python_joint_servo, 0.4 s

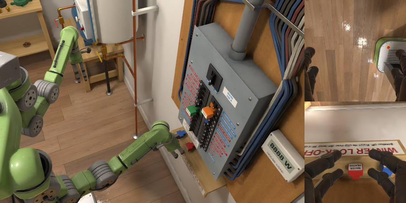R joints -12 16 41 51 144 100 72, 686 -90 876, 43 0 -90, 2 100 0, 43, tips 18 -29 146, 18 30 146, -18 29 147, -18 -30 147. L joints 48 -10 95 32 74 -164 116, 367 519 986, 0 0 -100, 0 -100 0, 126, tips 18 74 147, 18 -74 147, -18 -74 147, -18 74 147. Torso joints 683. Base. Camera 239 -660 2154, 28 55 -79, 91 -42 3
right.servo_j([-0.214, 0.275, 0.720, 0.886, 2.511, 1.742, 1.259])
right.gripper.move(0.043)
right.move_thumb(0.018, -0.029, 0.146)
right.move_index(0.018, 0.030, 0.146)
right.move_middle(-0.018, 0.029, 0.147)
right.move_ring(-0.018, -0.030, 0.147)
left.servo_j([0.843, -0.167, 1.666, 0.561, 1.294, -2.859, 2.022])
left.gripper.move(0.126)
left.move_thumb(0.018, 0.074, 0.147)
left.move_index(0.018, -0.074, 0.147)
left.move_middle(-0.018, -0.074, 0.147)
left.move_ring(-0.018, 0.074, 0.147)
torso.move(0.683)
base.move(0.000, 0.000, 0.000)

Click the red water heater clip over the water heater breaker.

right.servo_j([-0.210, 0.315, 0.676, 0.866, 2.534, 1.675, 1.287])
right.gripper.move(0.027)
right.move_thumb(0.018, -0.020, 0.146)
right.move_index(0.018, 0.020, 0.146)
right.move_middle(-0.018, 0.019, 0.147)
right.move_ring(-0.018, -0.019, 0.147)
